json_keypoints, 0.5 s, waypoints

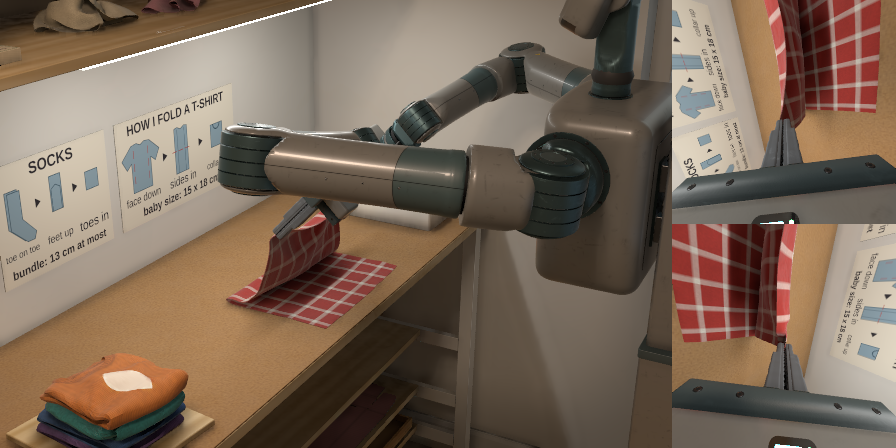R 668 -225 159, 69 0 -73, 73 0 69, 3. L 643 67 181, 69 -1 -73, -73 0 -69, 1. Base. Camera -311 1519 892, 46 -80 -37, -87 -50 -1
{"right": {"points": [585.5, -224.7, 246.3, 659.9, -225.2, 151.6, 676.3, -225.2, 167.1]}, "left": {"points": [560.1, 67.9, 267.6, 635.0, 67.0, 173.3, 650.4, 66.9, 187.8]}, "base": [0.0, 0.0, 0.000]}

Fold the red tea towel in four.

{"right": {"points": [538.9, -224.3, 197.9, 615.3, -225.0, 104.8, 629.6, -225.0, 118.7]}, "left": {"points": [505.2, 68.5, 211.4, 581.4, 67.4, 118.1, 596.1, 67.3, 132.4]}, "base": [0.1, 0.0, 0.000]}
